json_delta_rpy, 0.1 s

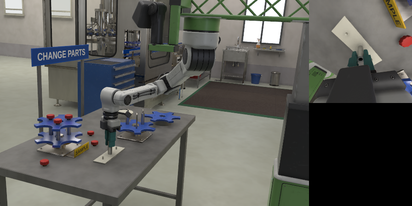R 705 27 61, 0 0 -100, 86 -51 0, 19. Base. Camera 60 1253 604, 33 -91 -24, -94 -35 5

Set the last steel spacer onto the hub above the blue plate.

{"arm": {"position": {"x": -0.6, "y": -3.8, "z": 11.0}, "grip": 0.00}}
